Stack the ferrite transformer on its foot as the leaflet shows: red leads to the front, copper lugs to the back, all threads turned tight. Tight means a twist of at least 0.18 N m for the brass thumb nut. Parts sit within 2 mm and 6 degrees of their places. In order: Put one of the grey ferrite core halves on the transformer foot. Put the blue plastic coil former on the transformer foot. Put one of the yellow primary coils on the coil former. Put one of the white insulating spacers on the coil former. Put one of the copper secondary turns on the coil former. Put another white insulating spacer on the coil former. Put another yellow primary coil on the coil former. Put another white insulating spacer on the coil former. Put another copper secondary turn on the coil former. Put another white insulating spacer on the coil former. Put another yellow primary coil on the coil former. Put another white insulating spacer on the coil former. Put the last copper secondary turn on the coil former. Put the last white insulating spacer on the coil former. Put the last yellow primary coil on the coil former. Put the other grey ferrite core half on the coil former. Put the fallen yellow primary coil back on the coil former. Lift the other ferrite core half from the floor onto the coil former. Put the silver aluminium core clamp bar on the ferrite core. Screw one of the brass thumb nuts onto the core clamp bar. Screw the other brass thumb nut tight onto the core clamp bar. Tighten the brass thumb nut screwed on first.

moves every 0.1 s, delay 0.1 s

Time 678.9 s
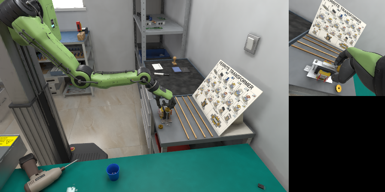C533 R521641441503600503600498492036t515523624i525571625m508577627r490540566e422592435

R506501473i499499500m498490498
R519501492500501501500i498494499m499497499
R522499515502499500500m500500501
R509500531503497500500i500499500
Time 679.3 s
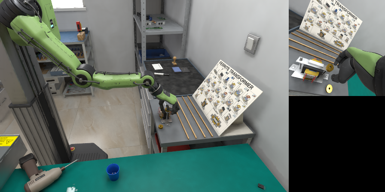C533 R527642436502600503600498490031t514523624i523569625m506569625r490540566e429587434

R491500531503497500500
R480498521503498499500t506505500i500501500
R479500501500500500500
R489501484498502500500t501501500
